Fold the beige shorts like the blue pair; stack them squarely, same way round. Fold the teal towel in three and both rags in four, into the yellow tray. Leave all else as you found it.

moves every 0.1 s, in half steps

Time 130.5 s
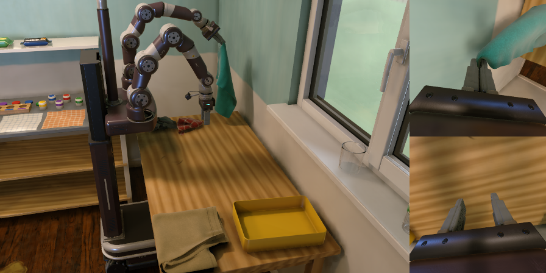C530 R506716663500600500477500597051e465603649 L532640767571568520432573494006e425595735

L496440495496494487500
L499452496499494488500
L499466498500496492500
L498482499498498494500
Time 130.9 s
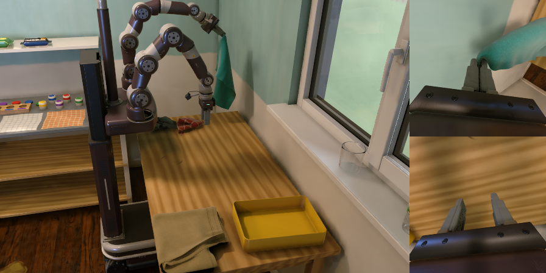C530 R506716663500600500477500597051e465603649 L532630767575562522438578490006e422594734

hold
hold
hold
hold
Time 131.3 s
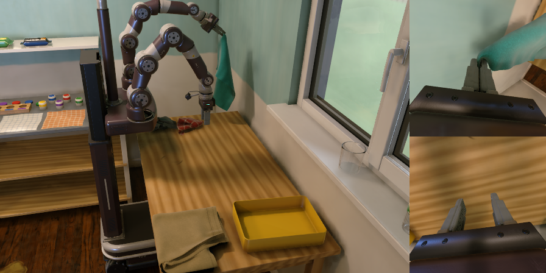C530 R506716663500600500477500597051e465603649 L531629767576561522439579489006e421594734

hold
hold
hold
hold
